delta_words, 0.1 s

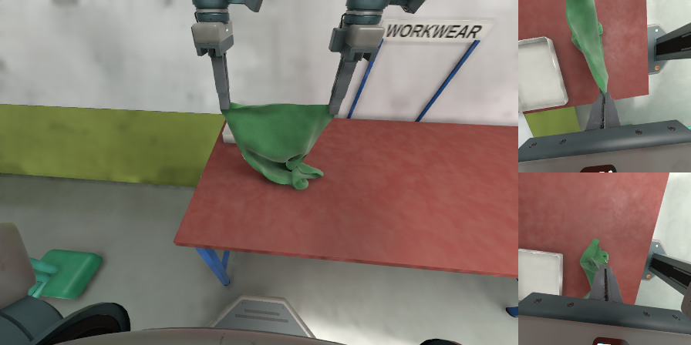R 191 213 424, 0 100 -3, -10 -3 -99, 3. L -91 213 451, 0 100 -4, -9 -4 -99, 4. Base. Head 5 47. Camera 521, 0 73 68, 100 0 0

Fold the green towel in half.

R left 2 up 37 near 17 tipaway 2 open 1 L left 2 up 37 near 17 tipaway 2 close 1 B500500500
